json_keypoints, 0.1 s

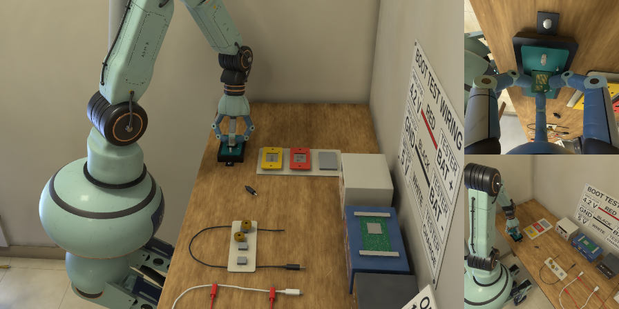R 238 158 29, -7 -24 -97, 87 -49 6, 28, tips 0 -25 132, 19 10 132, -18 9 132. Camera 324 -1143 811, -6 85 -53, 100 4 -4
{"arm": {"points": [246.0, 186.5, 144.9, 217.1, 169.8, 27.2, 258.9, 146.4, 30.1], "thumb": [0.0, -24.6, 132.1], "index": [18.6, 10.4, 132.3], "middle": [-18.1, 8.8, 132.2]}}

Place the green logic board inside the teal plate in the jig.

{"arm": {"points": [247.1, 187.0, 144.0, 224.7, 166.7, 26.6, 254.0, 150.3, 28.7], "thumb": [0.0, -19.3, 129.3], "index": [14.1, 4.3, 128.7], "middle": [-16.7, 7.2, 131.0]}}
